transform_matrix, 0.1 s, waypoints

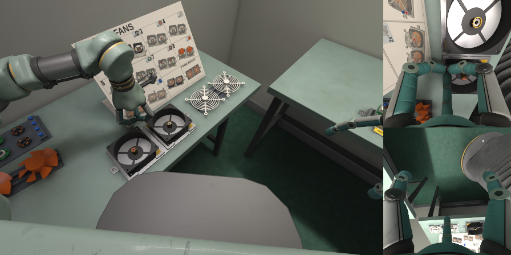R 297 -356 195, 0 0 -100, -24 97 0, 142, tips 0 -82 147, 71 41 147, -71 41 147. L 443 212 74, 0 0 -100, -16 -99 0, 7, tips 0 11 132, 11 -6 132, -10 -6 132. Base. Camera 97 5 542, 57 5 -82, 8 -100 0
right matrix: -0.972 -0.236 0.003 0.297 -0.236 0.972 -0.001 -0.356 -0.002 -0.001 -1.000 0.195; gripper: 0.142; thumb: 0.000 -0.082 0.147; index: 0.071 0.041 0.147; middle: -0.071 0.041 0.147
left matrix: 0.988 -0.157 0.003 0.443 -0.157 -0.988 0.003 0.212 0.003 -0.004 -1.000 0.074; gripper: 0.007; thumb: 0.000 0.011 0.132; index: 0.011 -0.006 0.132; middle: -0.010 -0.006 0.132
base: 0.000 0.000 0.000

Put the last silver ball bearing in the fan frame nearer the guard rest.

right matrix: -0.972 -0.236 0.004 0.297 -0.236 0.972 -0.005 -0.356 -0.003 -0.005 -1.000 0.195
left matrix: 0.989 -0.151 -0.004 0.464 -0.151 -0.989 -0.007 0.127 -0.003 0.008 -1.000 0.067; gripper: 0.000; thumb: 0.000 0.005 0.128; index: 0.003 -0.001 0.127; middle: -0.002 -0.001 0.126
